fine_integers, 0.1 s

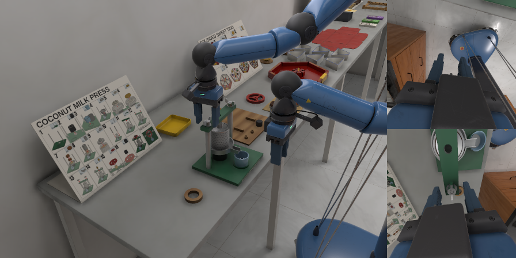R 609 75 212, 0 0 -100, -96 30 0, 50. L 380 200 182, 0 0 -100, -40 -92 0, 34. Base. Camera 436 1015 788, 19 -82 -54, -98 -19 -6
60863,7510,21231,-18640,25279,-6,4976,37985,20014,18198,-30732,6349,-29,3423,0,0,0

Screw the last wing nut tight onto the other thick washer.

60878,7514,21312,-24463,19701,0,4976,37981,20009,18200,-30730,6349,-21,3423,7,-11,2
